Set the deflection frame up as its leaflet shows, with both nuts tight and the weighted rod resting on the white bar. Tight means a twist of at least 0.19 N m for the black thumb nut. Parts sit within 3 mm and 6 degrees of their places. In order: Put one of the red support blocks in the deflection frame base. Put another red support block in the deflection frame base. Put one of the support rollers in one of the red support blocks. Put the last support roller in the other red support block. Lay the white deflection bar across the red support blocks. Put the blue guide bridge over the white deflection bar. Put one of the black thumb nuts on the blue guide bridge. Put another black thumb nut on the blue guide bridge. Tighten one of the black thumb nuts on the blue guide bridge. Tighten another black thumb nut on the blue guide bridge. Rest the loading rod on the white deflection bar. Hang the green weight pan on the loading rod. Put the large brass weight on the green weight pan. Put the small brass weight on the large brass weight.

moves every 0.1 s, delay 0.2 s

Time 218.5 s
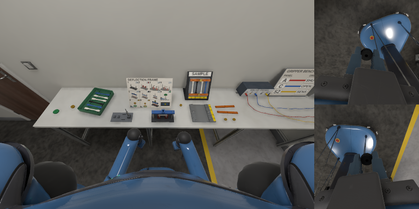C554 R539708300500600500597500524024e561652223 L469704304500600500586500449024e441654230 E500554

hold
hold
R500496509 L503496509
R498491521 L506493520
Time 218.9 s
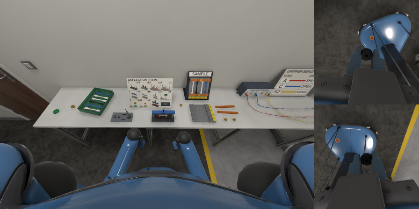C554 R539708300500600500597500524024e561652223 L469704304500600500586500449024e441654230 E500554

R497488531 L509490529
R497486538 L511487536
R498483543 L514485541
R498482546 L515484544
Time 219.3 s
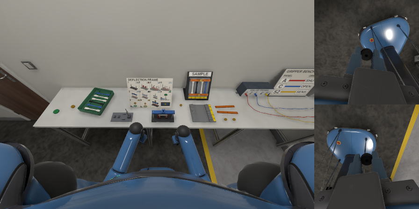C554 R538702315500600500597500524024e557655236 L474699318500600500586500449024e446655242 E500554

R498481546 L516483544
R498481546501499500500 L515483543
R497481547505499501500 L515483543
R497481548509500501500 L515483544
